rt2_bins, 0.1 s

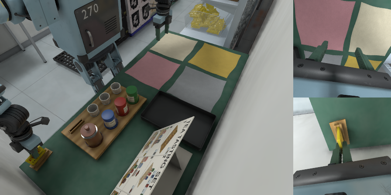R 240 -613 59, 5 -25 -97, 98 18 0, 5. L 304 218 186, 1 1 -100, 1 100 1, 74. Base. Camera 777 -524 729, -40 48 -78, 80 60 -4

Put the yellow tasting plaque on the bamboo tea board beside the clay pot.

0 128 128 129 128 128 128 243 128 128 128 128 128 128 83 128 128 128
